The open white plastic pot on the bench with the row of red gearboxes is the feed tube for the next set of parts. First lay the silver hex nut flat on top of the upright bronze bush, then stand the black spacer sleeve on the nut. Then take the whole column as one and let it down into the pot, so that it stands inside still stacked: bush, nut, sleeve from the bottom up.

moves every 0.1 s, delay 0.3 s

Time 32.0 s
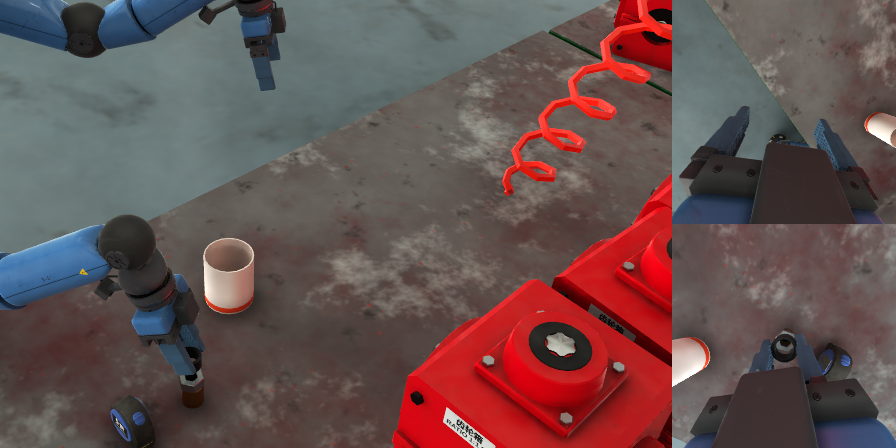C542 R465768463534594493480500402034e375749481 L487734609522598499495500400094e404714606

hold
R499498499
hold
R500499500
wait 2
R499507500
R499515500
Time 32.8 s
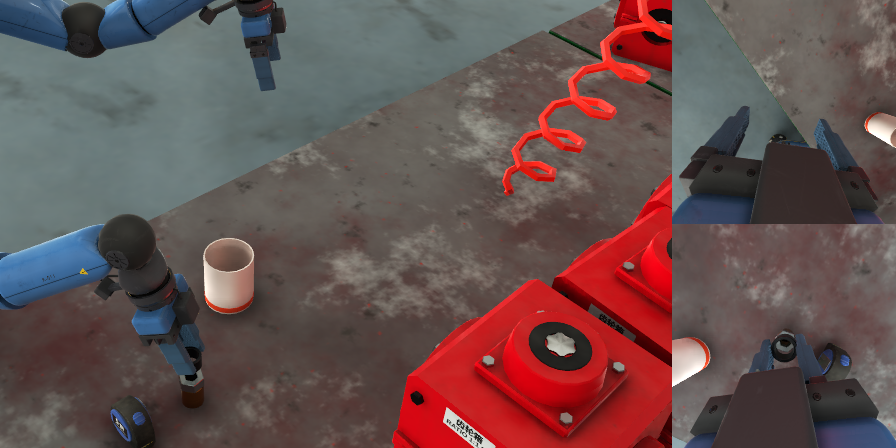C542 R465768463534594493480500402034e375748481 L487734609522598499495500400094e404714606

R499516500
R499512500500500500516
R500506500
hold
hold
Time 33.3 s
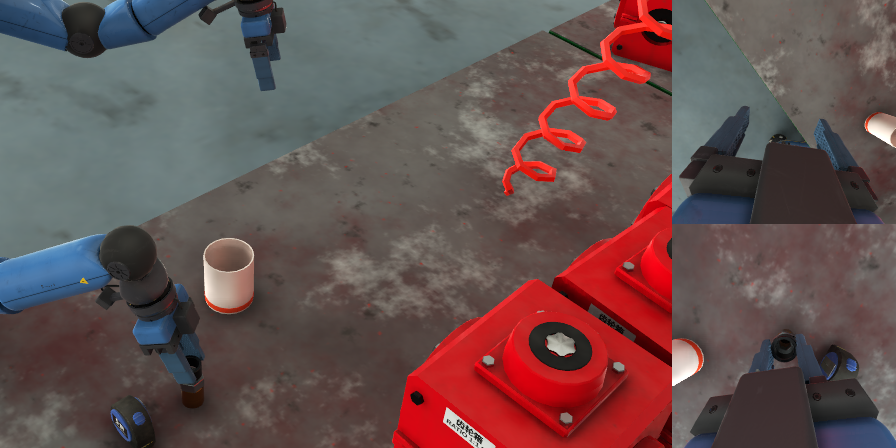C542 R465773463534594493480500402034e373750482 L487734609522598499495500400094e404714606

hold
hold
R499502500501500504500
R499505500502500507500
R499505500502500509500
R499506501502500510500
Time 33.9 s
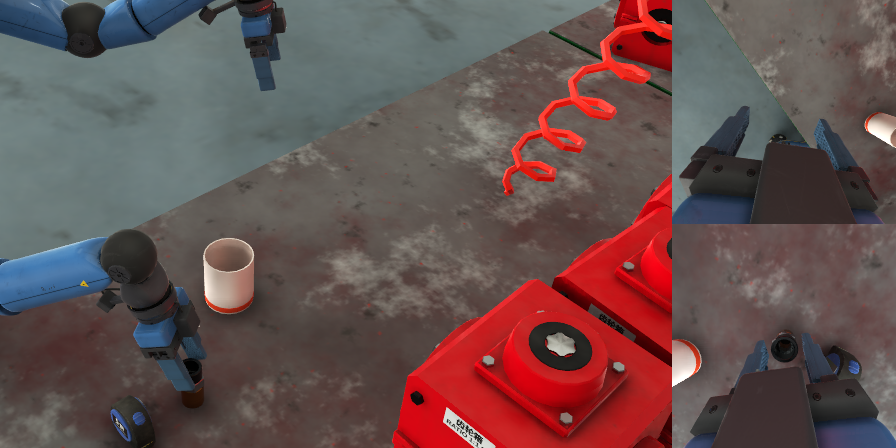C542 R465774463533594493480500402050e373750482 L487734609522598499495500400094e404714606

R500506501503500510500
R499506500503500510500
R499506500502500511500
R499506500502500510500
R499507500502500507500
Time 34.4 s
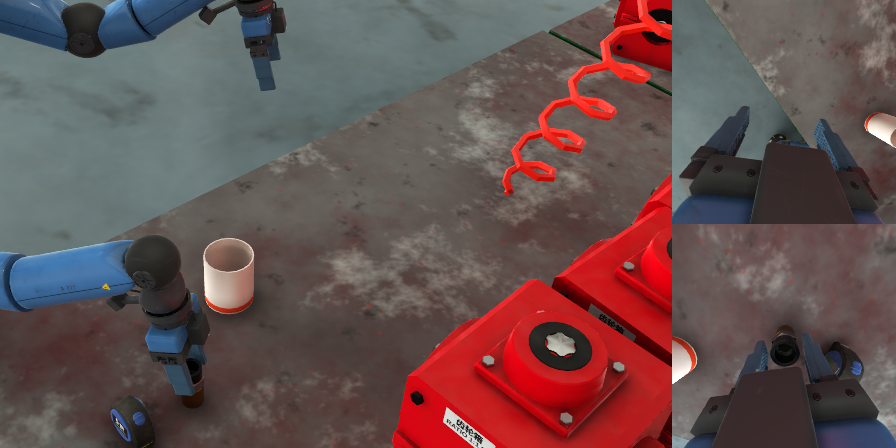C542 R464778463517598497480500402050e379744480 L487734609522598499495500400094e404714606

R499509500501500505475
R500507500500500503500
R500503500
hold
hold
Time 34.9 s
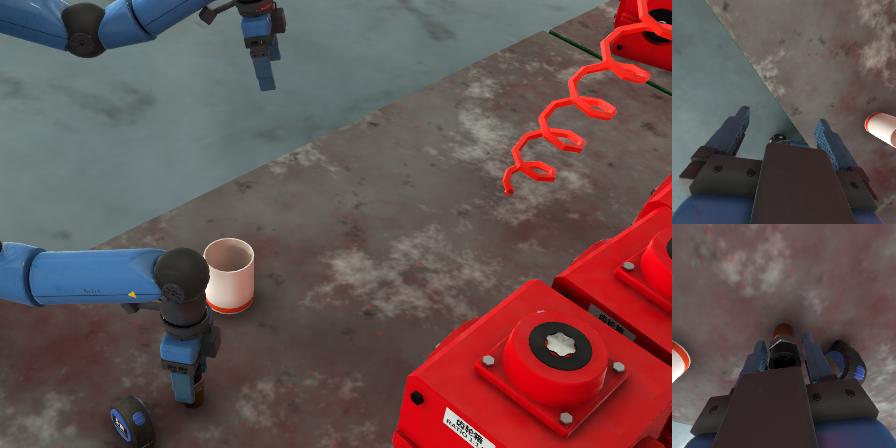C542 R464782463501600500480500402050e386735479 L487734609522598499495500400094e404714606

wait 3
R500500500500500500510
R500500500500500500503
R500500500500498500500
R500500500500495500500
R499500500500491500500
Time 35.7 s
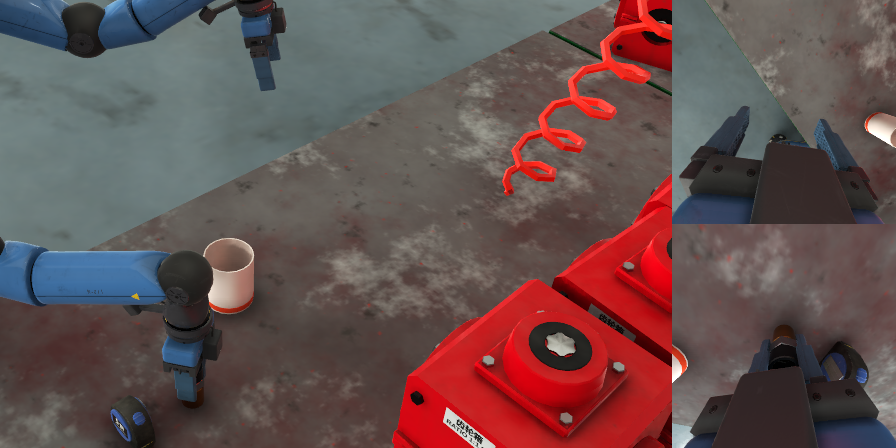C542 R464783463500600500480500402034e386735479 L487734609522598499495500400094e404714606

R499499500500487500500
R500499500500485500500
R500499500500484500500
R500499500500484500500
R500500500500484500500
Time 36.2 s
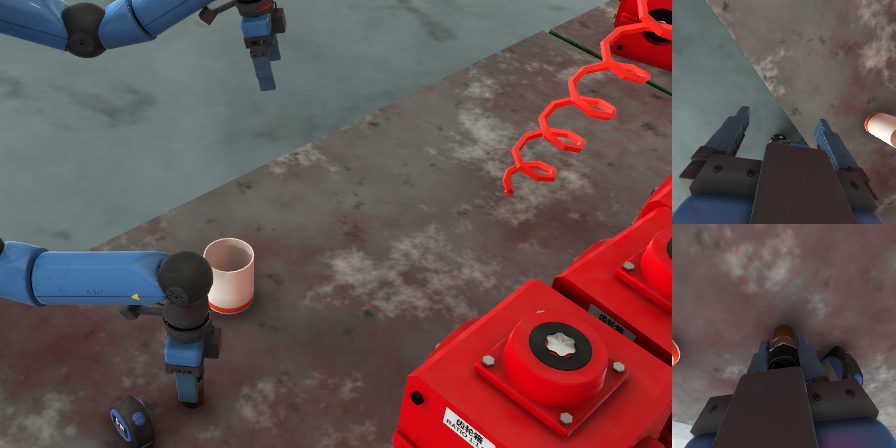C542 R464783463500600500493500400037e386735479 L487734609522598499495500400094e404714606

R499500500500485500500
R499500500500486500500
R500500500500488500500
R500500500500491500500
hold
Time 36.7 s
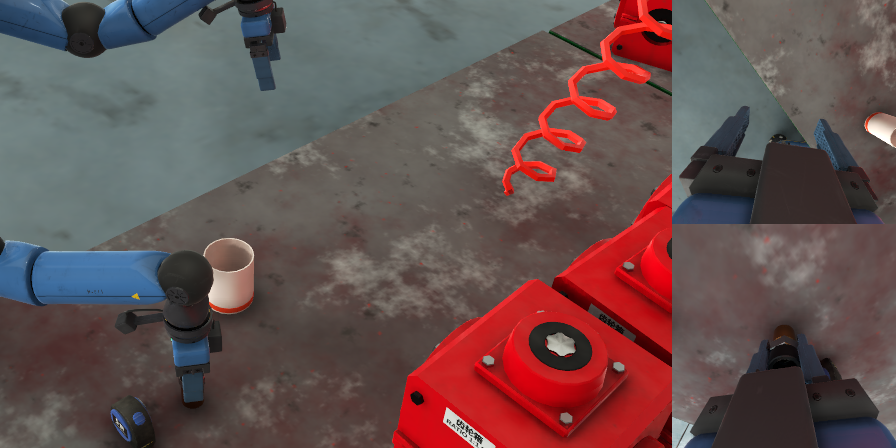C542 R464783463500600500521500402038e386735479 L487734609522598499495500400094e404714606

R500500500500502500500
R500500500500507500500
R499499500500511500500
R499499500500510500500
R500500500500507500500
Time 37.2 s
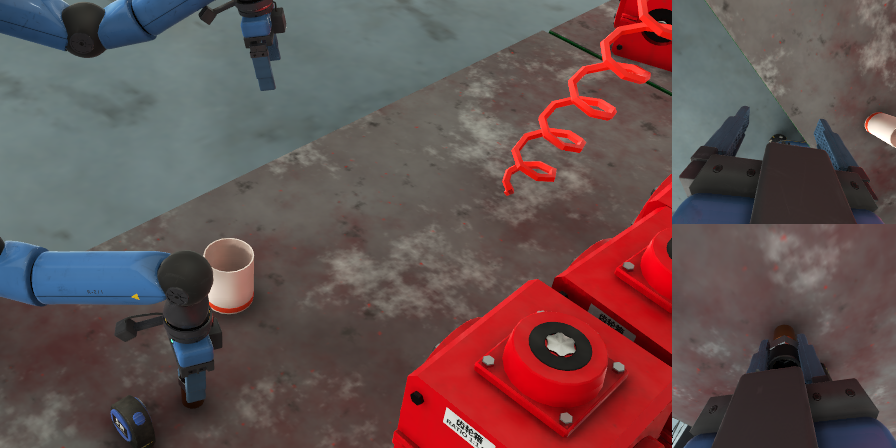C542 R464783463500600500535500406038e386735479 L487734609522598499495500400094e404714606

R500500500500504500488
R500499500500503500500
hold
hold
hold
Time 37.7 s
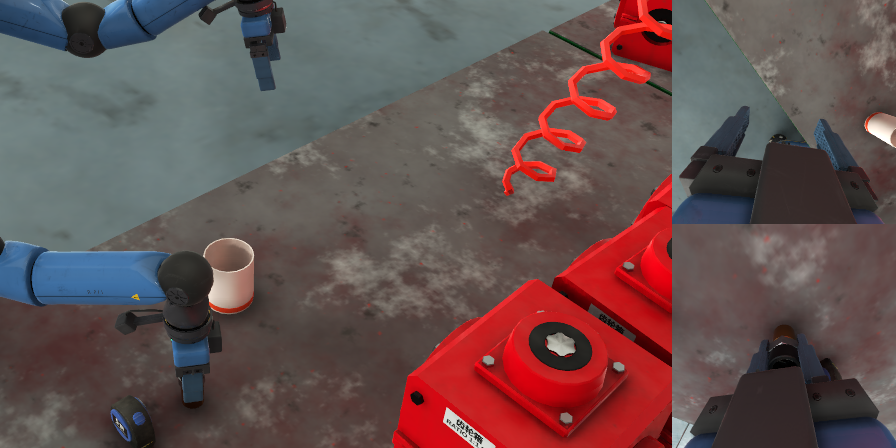C542 R464783463500600500520500402037e386735479 L487734609522598499495500400094e404714606

hold
R500488503
R502476507500498500500
R507467519500496500500
R510464532500494500500
R512465540500492500500
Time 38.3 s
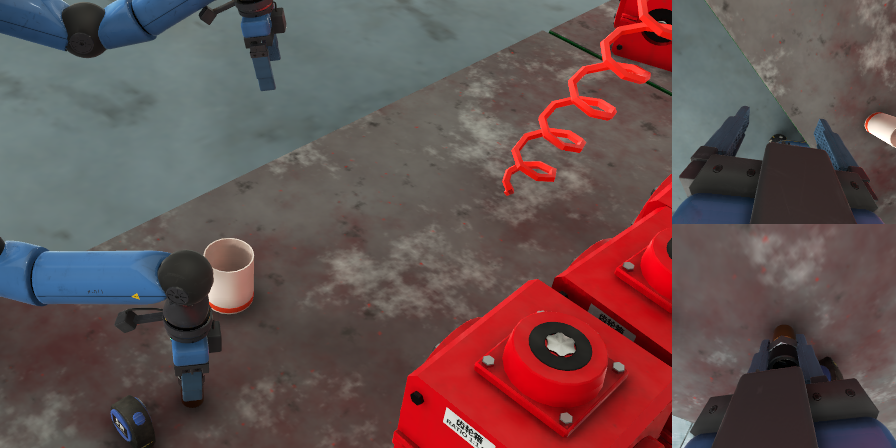C542 R464782464500600500519500402036e387734479 L487734609522598499495500400094e404714606

R512469543500491500500
R512472545500491500500
R511473546500492500500
R509476547500492500500
R508480549500491499500
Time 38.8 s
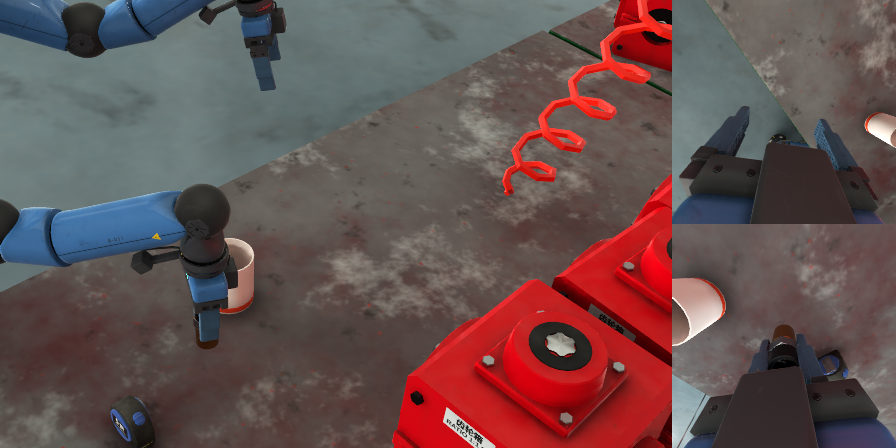C542 R469764481500600500531500405036e393726487 L487734609522598499495500400094e404714606

R506486549500491499500
R504492547500492500500
R502498537501494500500
R500501525501496500500
R499501512
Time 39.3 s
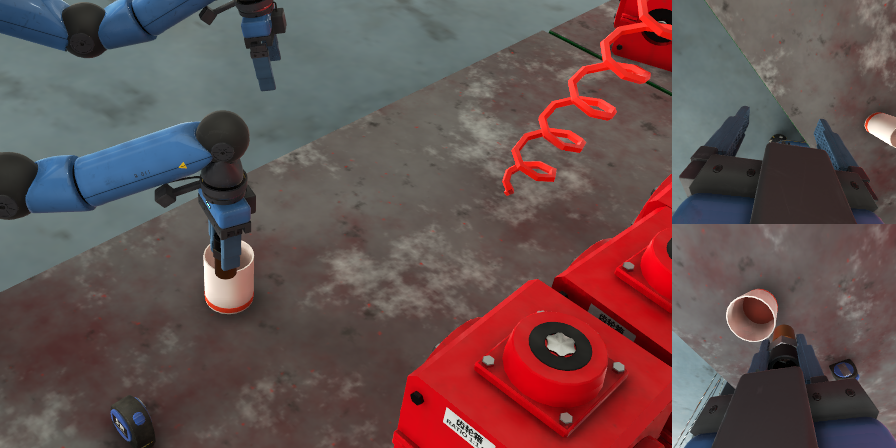C542 R474753507500600499546499411036e397716501 L487734609522598499495500400094e404714606

hold
hold
hold
R499510500500501500500
R500523500500502500500
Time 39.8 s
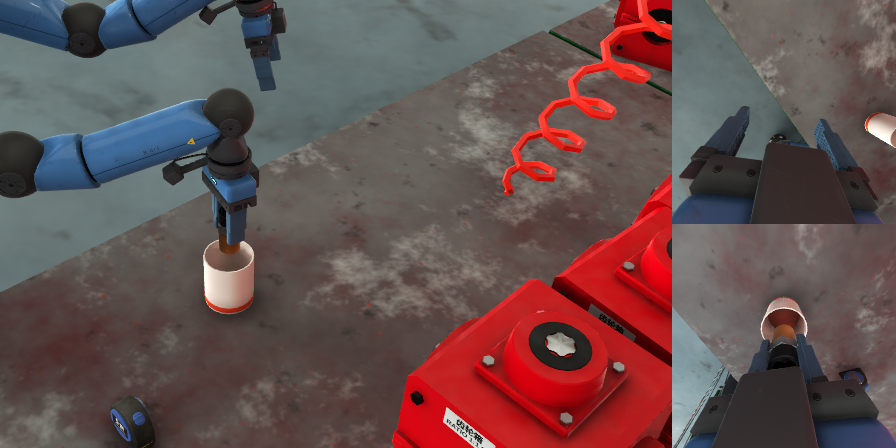C542 R474754519500600500552500415036e398714507 L487734609522598499495500400094e404714606

R500531500
R500532500500501499500
R499527500
R499518500
R499508500
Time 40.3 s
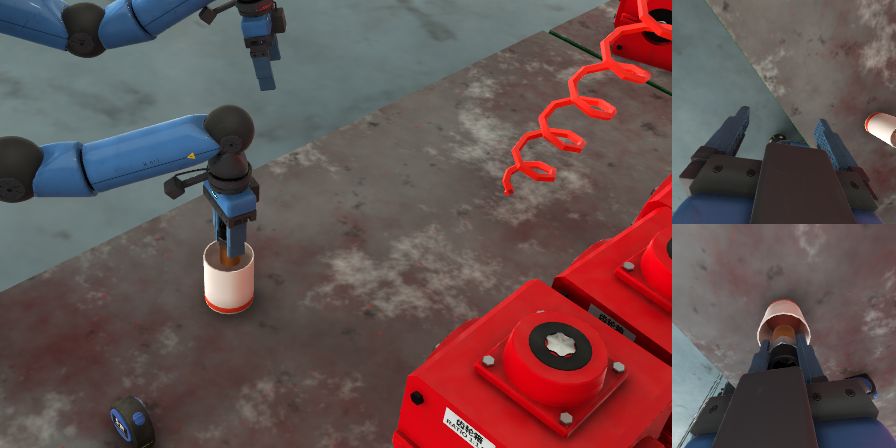C542 R475763519499600500550500414036e397716507 L487734609522598499495500400094e404714606

hold
hold
hold
hold
R500499500
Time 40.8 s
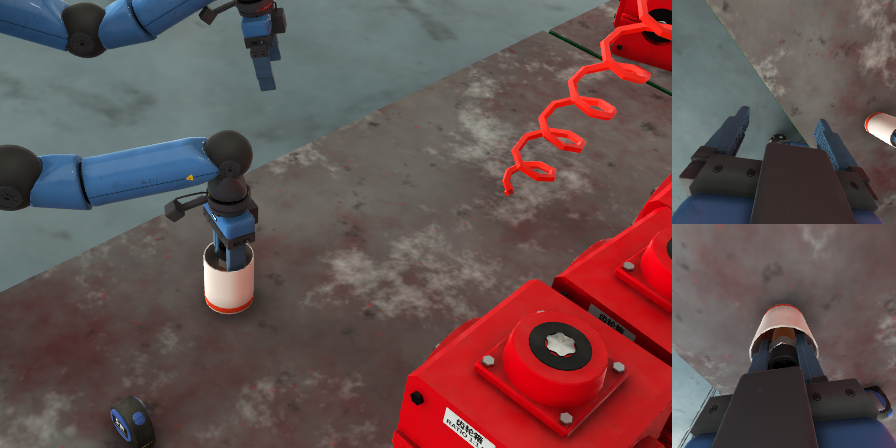C542 R474772519500600500550500413036e395719507 L487734609522598499495500400094e404714606

R499502500
R499504500
R499504501
R499505501
R499507501
R500506500
R500503500
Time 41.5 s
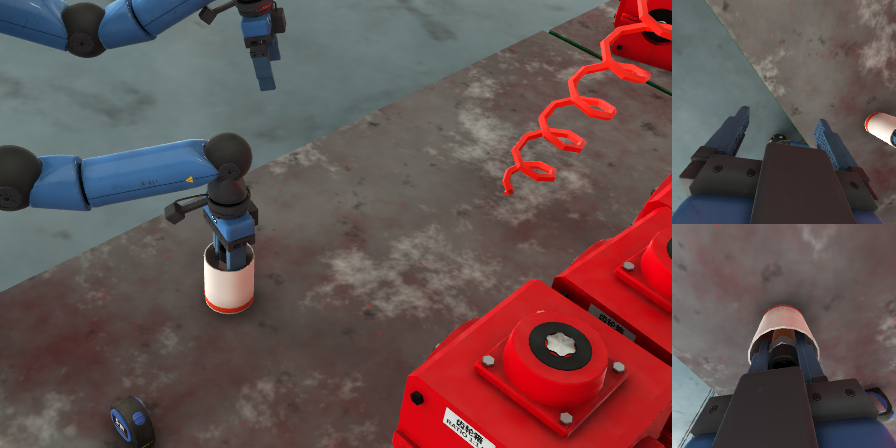C542 R474774519501600500550499413036e395720507 L487733609522598499495500400094e404714606

R499503500
R499503500
R500504500
R500503500
hold
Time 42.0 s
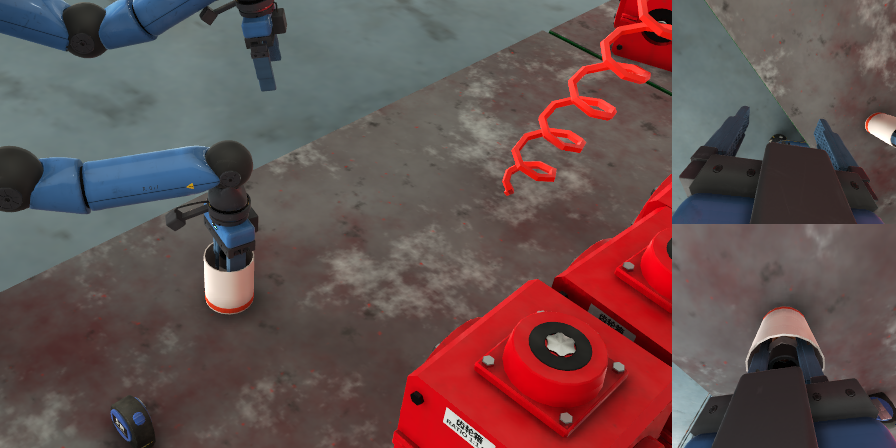C542 R474778519500600500550500413036e395720507 L488734609521598499495500400094e404714606

hold
R499499500500500500504
hold
R500499500500500500507
hold
R500500500500500500510
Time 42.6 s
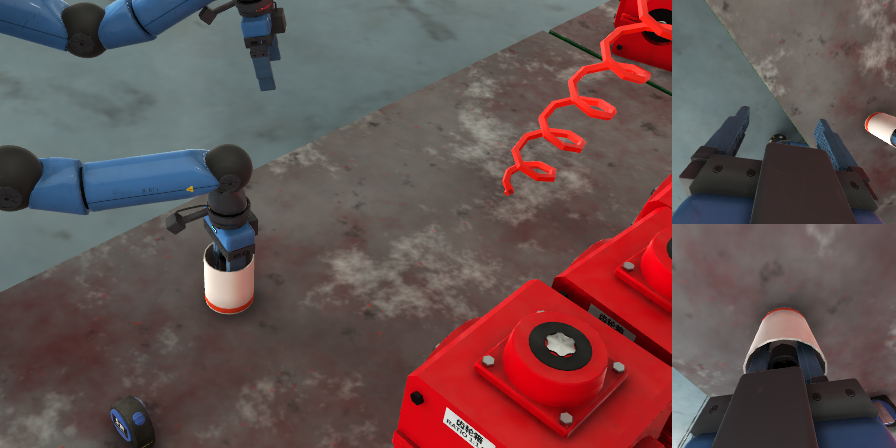C542 R474779519500600500550500413036e395720507 L487734609522598499495500400094e404714606

hold
R499499500500500500497
hold
hold
hold
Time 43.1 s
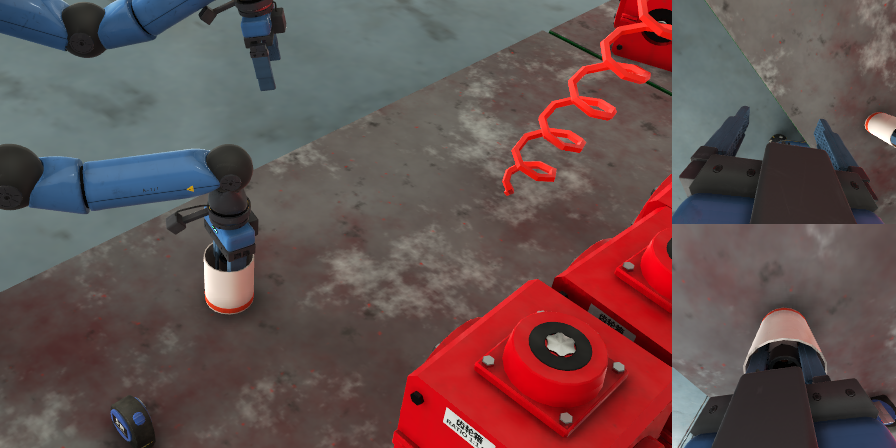C542 R474779519500600500550500413039e395719507 L487734609522598499495500400094e404714606

R500500500
hold
hold
hold
hold
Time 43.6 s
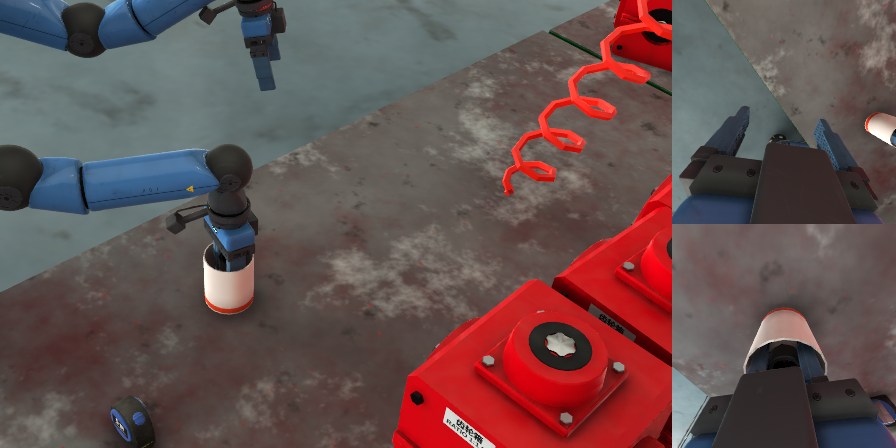C542 R474779519500600500550500413036e395719507 L487734609522598499495500400094e404714606

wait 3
R500496500
R500492500
R500491501
hold
R499498500
hold
R500499500
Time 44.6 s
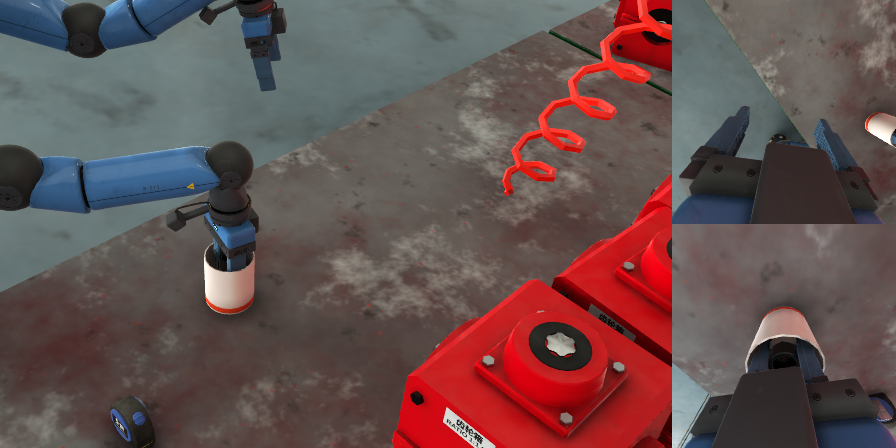C542 R475777519500600500550500413036e395719507 L487734609522598499495500400094e404714606

R500493500
R500485500
R499480500
R499476500
R499471500
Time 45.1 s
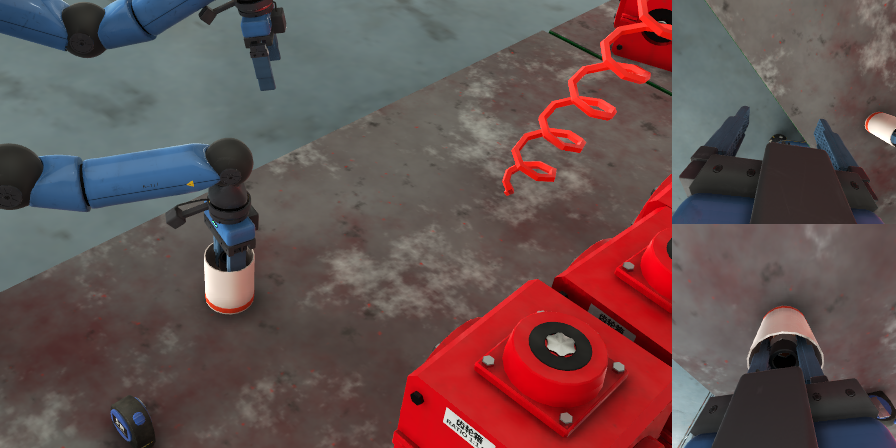C542 R475775519500600500550500413036e395719507 L487734609522598499495500400094e404714606

R499466500500500500519
R498470500502502496500
R496479499505503491531
R493493498506505488500
R492502497507506486530
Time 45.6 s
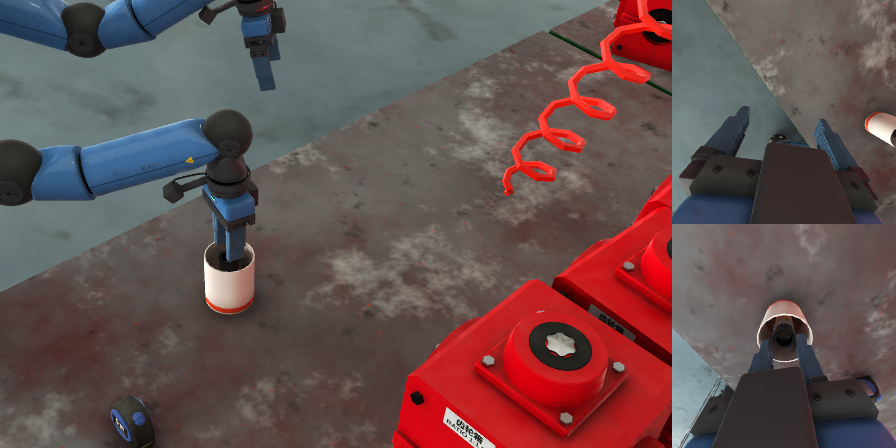C542 R474761519500600500550500413036e396717507 L487734609522598499495500400094e404714606

R491507498507506485500
R492509498507506484509
R492509498507506484500
R492508498506506485507
R492508498505506485500
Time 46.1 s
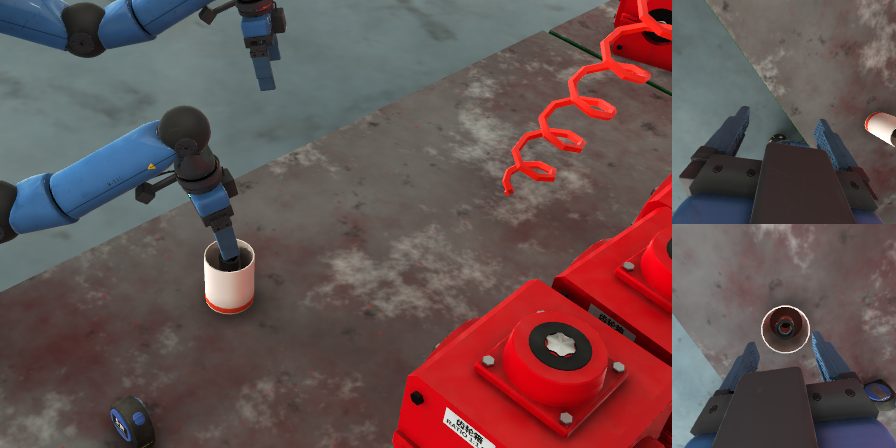C542 R471757518524597511542500409077e386736503 L487734609522598499495500400094e404714606

R492508498505506484500
R493507499505505483500
R493507499505506483500
R493507499504506484500
R493507499504506484500
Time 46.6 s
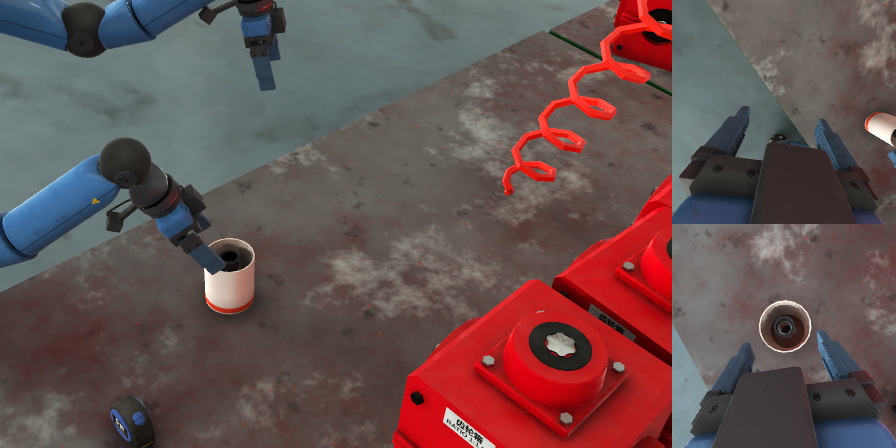C542 R467761518550585516532500405091e368755500 L487734609522598499495500400094e404714606

R493507500504505484500
R493507501503505484500
R495505501502504488500
R497503501501503492500
R498502500500502495500
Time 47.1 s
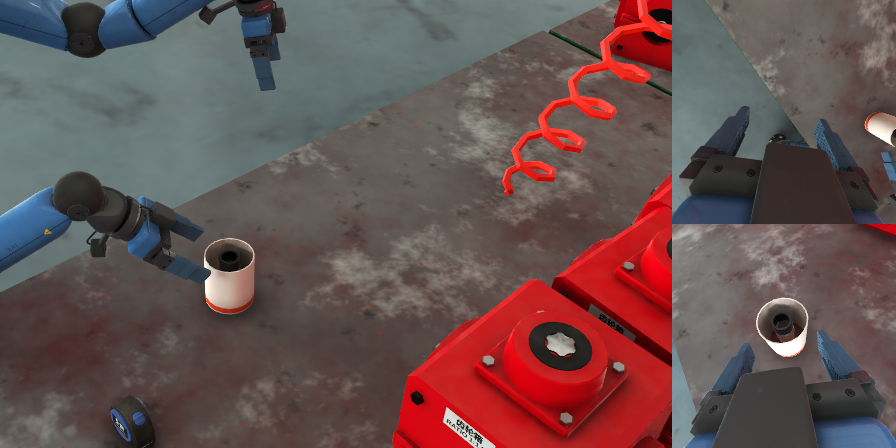C542 R463765517577562516520500402091e348767498 L487734609522598499495500400094e404714606

R499501500
hold
hold
R510504501
R520507503
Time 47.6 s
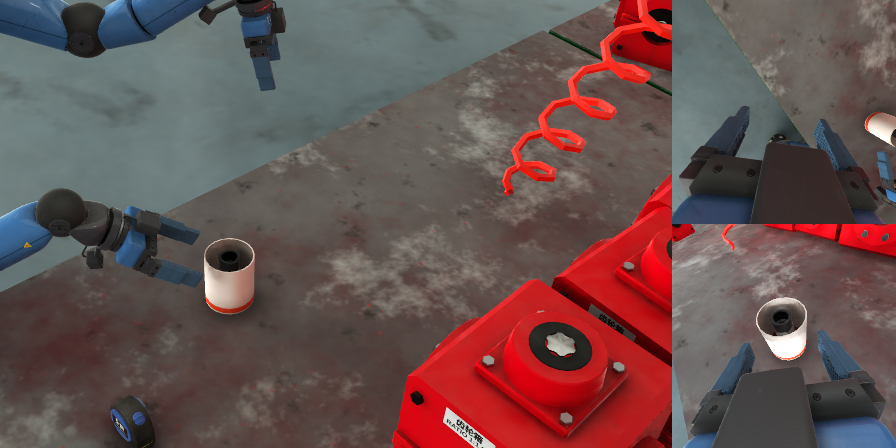C542 R461767517586550513515500401091e339770498 L487734609522598499495500400094e404714606

R525508504
R525509504
R522508503
R517505502500500500460
R510502501500500500460
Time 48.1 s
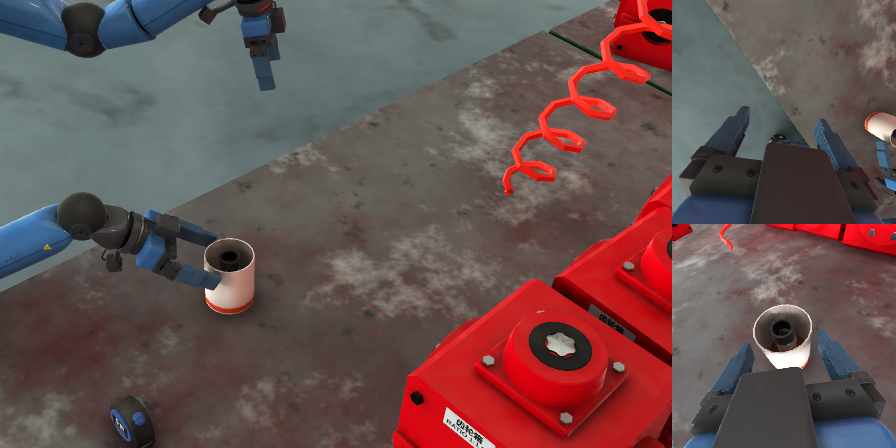C542 R470770519586550513515500401091e344768499 L487734609522598499495500400094e404714606

R504501500500500500460
hold
R500500500500500500460
R500500500500500500490
R500500500500500500490
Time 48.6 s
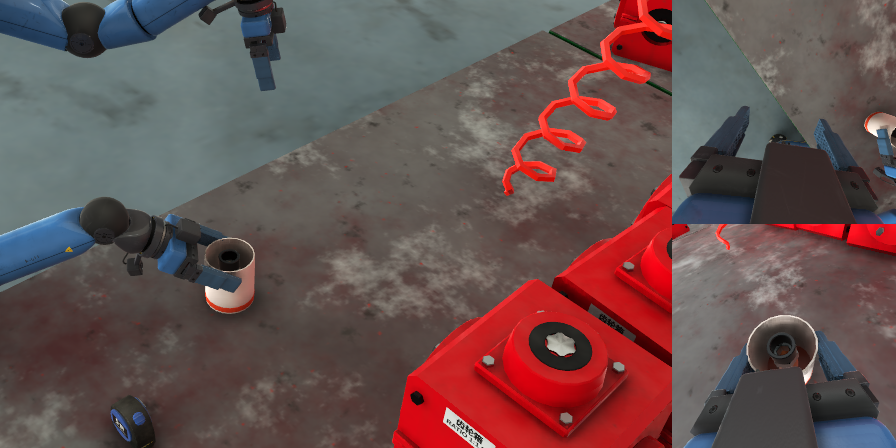C542 R477773519586550513515500401084e351766500 L487734609522598499495500400094e404714606

R499500500500500500490
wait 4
R504491498
R510484495500501500500
R522484488500502499500
R531492481500503499500
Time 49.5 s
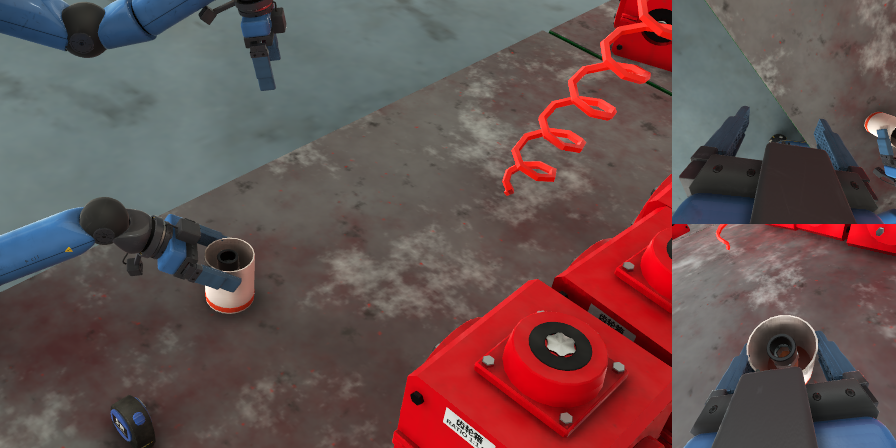C542 R477773519586550513515500401083e351766500 L487734609522598499495500400094e404714606

R535497478501504500500
R536500478501505500500
R536501478500505499500
R536501478499504499500
R536500477500504500500
